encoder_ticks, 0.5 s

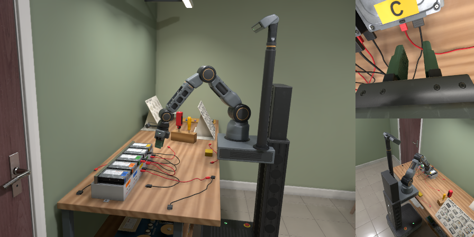R joints -17 38 105 -7 28 29, 526 134 109, 18 -1 -98, -10 -99 -1, 28. Torso joints 548. Base. Camera 216 1671 598, 13 -97 -20, -99 -14 3
1851,2476,3240,1968,2368,2378,28,548,0,0,2048

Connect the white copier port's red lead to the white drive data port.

2012,2434,3317,1918,2345,2524,28,548,0,0,2048
